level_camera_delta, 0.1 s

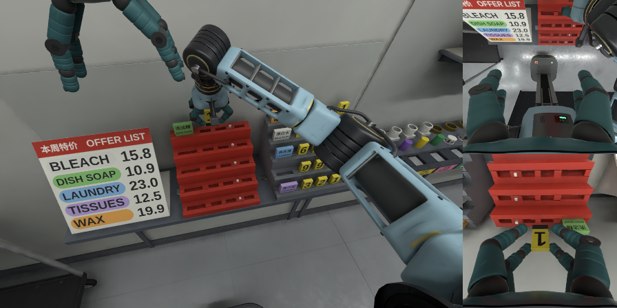R -57 357 457, -7 92 38, -98 1 -20, 35, tips 19 -26 131, 19 26 131, -19 22 132, -19 -21 132. L -140 131 265, 0 100 0, 98 0 20, 112, tips 19 66 131, 19 -66 131, -19 -66 131, -19 66 131. Base. Head -11 49. Camera 1450, 0 75 66, 100 0 0

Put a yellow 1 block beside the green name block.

R476527514501500501501t500500500i500500500m500487496r500514496 L500500500 B500500500 E500499
